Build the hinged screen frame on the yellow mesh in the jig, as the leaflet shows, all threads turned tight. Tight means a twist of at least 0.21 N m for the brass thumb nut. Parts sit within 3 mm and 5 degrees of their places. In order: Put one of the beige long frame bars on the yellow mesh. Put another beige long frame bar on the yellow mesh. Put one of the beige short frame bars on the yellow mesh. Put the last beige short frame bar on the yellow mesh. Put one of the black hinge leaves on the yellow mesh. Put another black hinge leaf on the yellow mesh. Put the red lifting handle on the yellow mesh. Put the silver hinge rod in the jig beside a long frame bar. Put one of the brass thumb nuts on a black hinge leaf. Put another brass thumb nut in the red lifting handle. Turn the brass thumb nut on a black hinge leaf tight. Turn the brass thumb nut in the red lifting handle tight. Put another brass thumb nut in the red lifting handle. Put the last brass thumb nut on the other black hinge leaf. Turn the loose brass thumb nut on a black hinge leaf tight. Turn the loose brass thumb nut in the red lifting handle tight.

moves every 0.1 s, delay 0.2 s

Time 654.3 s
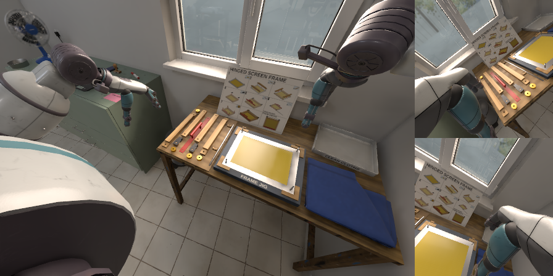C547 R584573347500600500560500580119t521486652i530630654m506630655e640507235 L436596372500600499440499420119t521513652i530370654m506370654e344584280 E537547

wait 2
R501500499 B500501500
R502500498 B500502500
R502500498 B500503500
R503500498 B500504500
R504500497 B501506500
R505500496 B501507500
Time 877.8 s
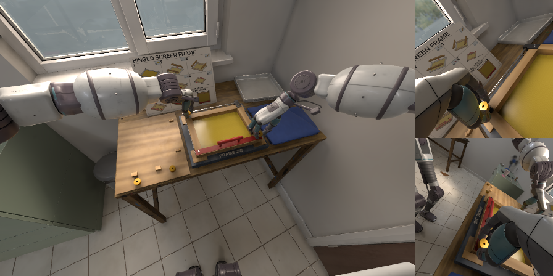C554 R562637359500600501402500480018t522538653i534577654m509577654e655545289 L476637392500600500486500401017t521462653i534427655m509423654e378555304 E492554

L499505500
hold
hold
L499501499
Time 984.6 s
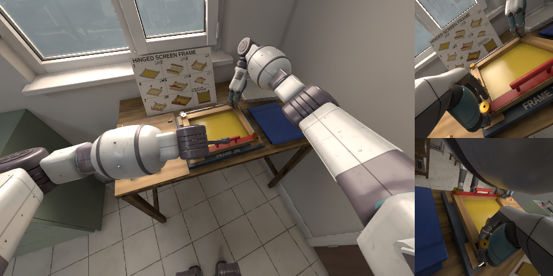C554 R540638414500600500446500416019t522538653i533577654m509578655e577579333 L488638335500600499531499405035t521469653i534415655m509414655e383596289 E492554

Rt500504499 L499500500501500501500e511530481
Rt500505499 Le512529480
Rt500507499 Le514528480
Ri499496499 L500501500e515527480
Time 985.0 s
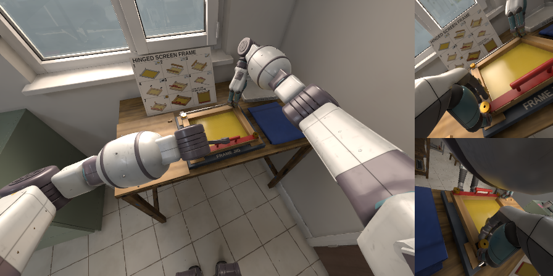C554 R540638414500600500446500416020t522538652i534577654m509578655e577579333 L488638335500600499531499405035t521469653i534415655m509414655e387609281 E492554

Le514524483
Rt500505498i499497499 L500501500
hold
Rt500505499
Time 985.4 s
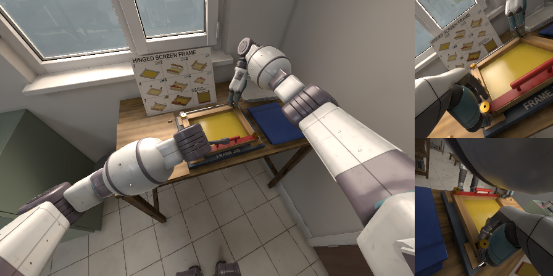C554 R540638414500600500446500416019t522538653i534577654m509578655e577579333 L488638335500600499531499405035t521469653i534415655m509414655e392620273 E492554

Rt500506499
Rt500508498i500496499m500495498
Rt500507498 Li500502500m500502500
Rm500496498 L501500500t500496501i500505500m500505500
L502500499i500505500m500505500
R500500500i499497499 Lt500496500i500505500m500505500
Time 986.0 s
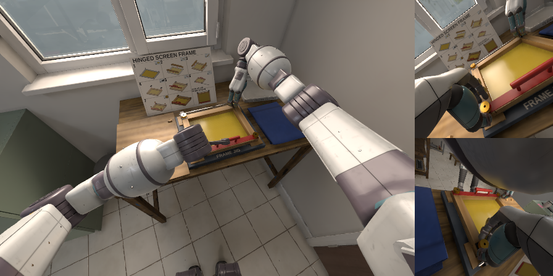C554 R540638414500600500446500416019t522538652i534577654m509578655e577579333 L488639335500600500531500405034t521469653i534416655m509415655e393621272 E492554

Lt500495500i500504500m500505500
Lt500494498i499503499m500502499
Lt501487497i499505499m500505498
Lt501490497m500503498
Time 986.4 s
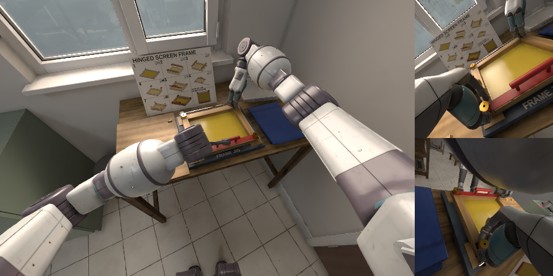C554 R540638414500600500446500416019t522538652i533577654m509578654e577579333 L489638335500600500531500405022t521464654i534422655m509422655e393621272 E492554

L500500501t501489497i499505498m500503498
Lt501488497i499506498m500503499
hold
R500500500500502500500 Lt501486496i499506498m500504499
R500500500500518500500
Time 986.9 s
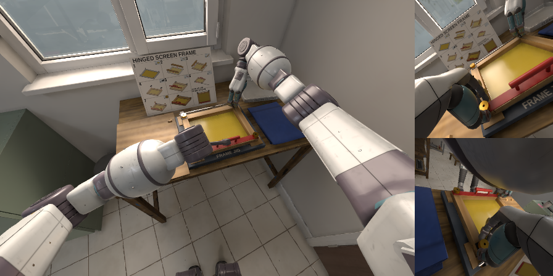C554 R540638414500600500446500416019t522538652i533577654m509578654e577579333 L489639335500600500531500405018t521462653i533423654m509424653e393621272 E492554

R500500500500537500500 L499500501500502500500t501488497m499503499
R502501499501548500500t500509498i500496499m500495498 L500500501500519500500t501491498i500505499m500502500
R502500499501551500500t501510498i499495499m500494498e552535465 L500500501500540500500t501489498
R501500499501551501500t501511498m500492498 L498500500501552499500
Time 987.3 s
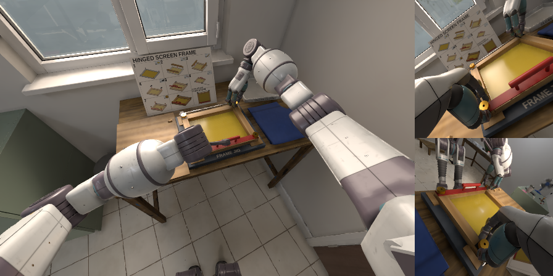C554 R540638414501600500416501446019t521538652i534577654m509579654e588587327 L489639335500600499521499402018t521462653i533423654m509424653e390619272 E492554

R500500499501551501500t502512497m499492497 L498500500500554499500t501490498
R501500499501549501500t502511497 L499500501500552498500t501493498i499503499m500502499e456457493
R501500499501546501500t502509498i500497499m499494498 L499500501500549498500t500496499i499503499m500502499
R500500499502543501500t502507498m500495498e517527467 L499500501500546498500t500497499m500501499
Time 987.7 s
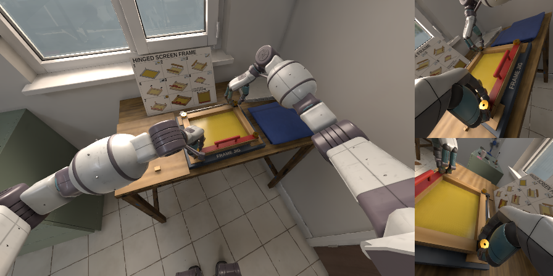C554 R540638413502600499400502507018t520538653i533576654m509578655e603597315 L489639335498600500457499410018t521461653i534422654m509423654e375608269 E492554

R500500499502541501500t501506498i500497499e507530470 L499500501499544498500
R500500499501540501500m500495498 L499500501499542498500
R500500500501539500500 L499500501500542499500t501495499i499504499
R500500499501539499500t501508498m500494498 L500500501500542499500t501494498i499505499m500503499
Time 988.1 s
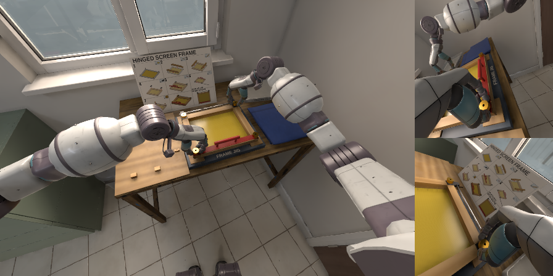C554 R540638413500600499423501563019t521538653i534576654m509579655e610607303 L488639335499600500411499455019t521461653i534422654m509423654e364593271 E492554

R500500499501540499500t501509498i499496499m500493498 L500500501499543500500t501493498
R500500500501543499500t501510498 L500500501499546500500
R499500500501546499500t501506498i499497499m499495498 L501500501499549500500t500496499i499503499m500502499
R499500500501548499500t500501500i500499500m500499500 L501500501499552500500t500499500i500501500m500501500
